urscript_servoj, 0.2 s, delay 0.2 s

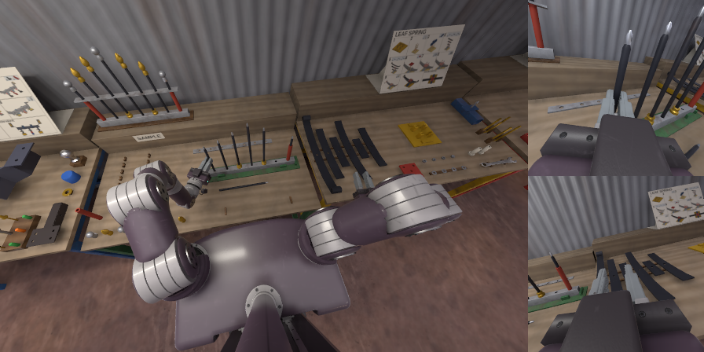R joints 88 37 75 66 -79 -90 1, 293 -495 235, 99 -15 0, -15 -99 1, 32. L joints 15 67 50 62 -45 -90 0, 553 161 161, 87 -49 0, -49 -87 -1, 11. Torso joints 769. Base. Camera 6 -14 907, 48 -9 -87, -19 -98 0
servoj([1.5287, 0.6513, 1.3165, 1.1474, -1.3745, -1.5662, 0.0195]) # right
rq_move(168) # right
servoj([0.2699, 1.1687, 0.8794, 1.0834, -0.7816, -1.5681, -0.0034]) # left
rq_move(225) # left
set_torso([0.769])
set_base([0.000, 0.000, 0.0000])

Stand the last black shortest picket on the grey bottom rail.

servoj([0.2715, 1.2063, 0.8698, 1.0560, -0.7830, -1.5645, -0.0051]) # left
rq_move(255) # left
set_base([0.000, 0.000, 0.0001])
